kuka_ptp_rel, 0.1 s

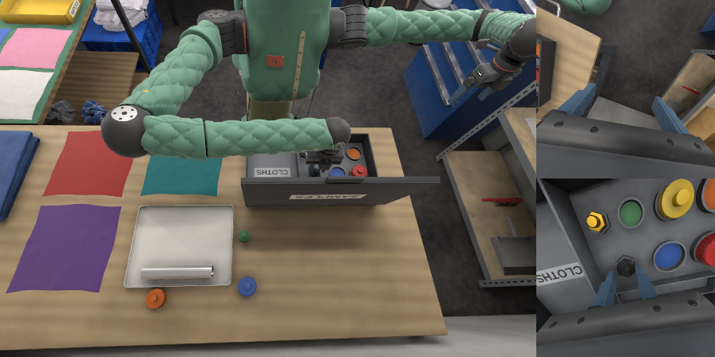R joints 105 26 -99 121 100 -81 100, 569 53 56, 0 0 -100, 11 99 0, 34. L joints -38 88 70 128 109 -116 45, 459 528 233, 0 0 -100, -9 100 0, 100. Torso joints 446. Base. Camera 938 -198 825, -41 9 -91, 13 99 4

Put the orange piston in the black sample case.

R: PTP_REL {A1 0.95, A2 0.59, A3 1.16, A4 -0.03, A5 1.54, A6 -1.08, A7 -0.49}
R: GRIP(34.2)
